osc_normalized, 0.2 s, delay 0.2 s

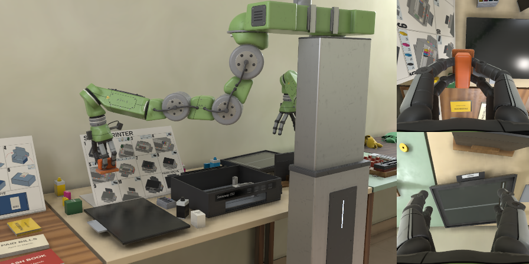R 469 -407 212, -1 0 -100, 0 100 0, 126, tips 18 -74 147, 18 74 147, -18 74 147, -18 -74 147. L 454 551 183, 0 -16 -99, -100 0 0, 21, tips 19 18 145, 18 -18 145, -18 -18 145, -18 18 145. Base. Camera -1001 1134 567, 81 -56 -17, -56 -83 0

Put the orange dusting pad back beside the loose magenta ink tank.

[-0.002, 0.001, 0.002, 0.000, 0.000, 0.000, -1.00, 0.000, 0.000, 0.000, 0.000, 0.000, 0.000, 0.000, 0.000, 0.000, 0.000, 0.000, 0.000, -0.002, 0.001, 0.000, 0.000, 0.000, 0.000, 0.91, 0.000, 0.000, 0.000, 0.000, 0.000, 0.000, 0.000, 0.000, 0.000, 0.000, 0.000, 0.000, 0.130, -0.003, 0.000]
